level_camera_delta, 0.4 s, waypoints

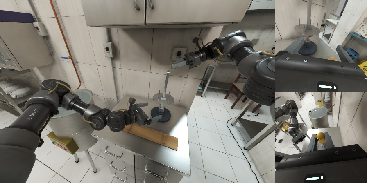R 209 167 542, -89 43 17, 19 0 98, 25. L 84 377 394, 85 17 50, 51 0 -86, 110. Base. Camera 1429, 0 54 84, 100 0 0

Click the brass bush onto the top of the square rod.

R474498504500501500475 L501501500500500500500 B500500500
